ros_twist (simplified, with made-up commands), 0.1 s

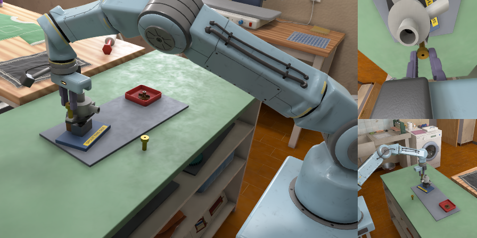R 715 135 136, 0 0 -100, -100 2 0, 21. Base. Camera 72 658 586, 43 -74 -52, -84 -54 9

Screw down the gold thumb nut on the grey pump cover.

twist: {linear: {x: 0.000, y: 0.000, z: 0.000}, angular: {x: 0.00, y: 0.00, z: -0.05}}
gripper: {position: 0.036}
cmd_vel: {linear: {x: 0.000, y: 0.000}, angular: {z: 0.00}}
